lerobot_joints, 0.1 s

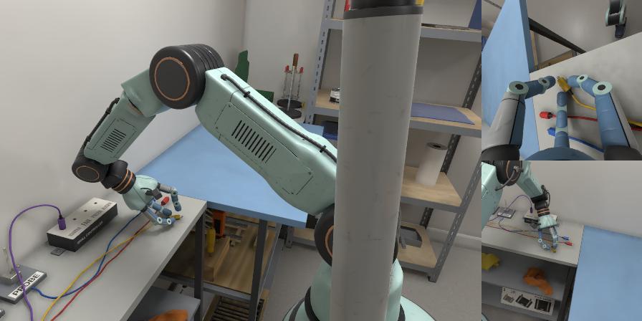R joints -6 46 84 -35 77 -31, 452 -82 28, -39 -59 -71, 39 59 -71, 24, tips 0 -20 146, 17 10 147, -17 10 147. Torso joints 258. Base. Camera -88 482 556, 46 -78 -42, -84 -54 7
{"j1.pos": -6.4, "j2.pos": 45.8, "j3.pos": 83.9, "j4.pos": -34.5, "j5.pos": 77.5, "j6.pos": -30.9, "grip.pos": 17, "thumb_x.pos": 0.0, "thumb_y.pos": -20.1, "thumb_z.pos": 146.4, "index_x.pos": 17.1, "index_y.pos": 9.7, "index_z.pos": 146.8, "middle_x.pos": -16.9, "middle_y.pos": 10.2, "middle_z.pos": 146.6, "t1.pos": 258.0, "forward.pos": 0.0, "left.pos": 0.0, "turn_left.pos": 0.0}

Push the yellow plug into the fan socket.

{"j1.pos": -5.2, "j2.pos": 46.6, "j3.pos": 83.2, "j4.pos": -33.5, "j5.pos": 77.8, "j6.pos": -30.0, "grip.pos": 17, "thumb_x.pos": 0.0, "thumb_y.pos": -20.3, "thumb_z.pos": 146.6, "index_x.pos": 16.4, "index_y.pos": 9.1, "index_z.pos": 146.4, "middle_x.pos": -16.2, "middle_y.pos": 9.7, "middle_z.pos": 146.2, "t1.pos": 258.0, "forward.pos": 0.0, "left.pos": 0.0, "turn_left.pos": 0.0}
